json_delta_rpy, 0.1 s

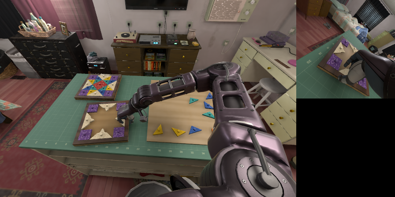R 423 -79 930, 0 0 -100, 48 88 0, 17, tips 12 19 104, 13 60 105, 5 37 62, -8 34 55, -18 33 50. Base. Head -28 48. Camera 115 -34 1422, 59 -32 -74, -47 -88 0

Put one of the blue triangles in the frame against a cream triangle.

{"arm": {"position": {"x": -4.1, "y": -23.5, "z": 0.2}, "rotation": {"roll": -0.2, "pitch": -0.1, "yaw": -4.0}}}
